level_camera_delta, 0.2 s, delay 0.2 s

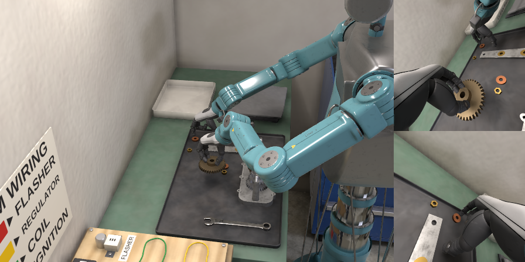R 1 1051 1540, 0 100 0, -89 0 46, 51, tips 15 2 124, 15 92 125, 6 44 74. L 27 983 1290, 0 100 0, 79 0 -61, 28, tips 15 -26 124, 24 -69 125, 6 -68 125. Base. Camera 1089, -1 56 83, 100 3 0

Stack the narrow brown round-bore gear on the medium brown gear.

R500500500500500500501t500500500i500500500m500500500 L585467516500499500485t503477493i499512497m500512496 B500500500
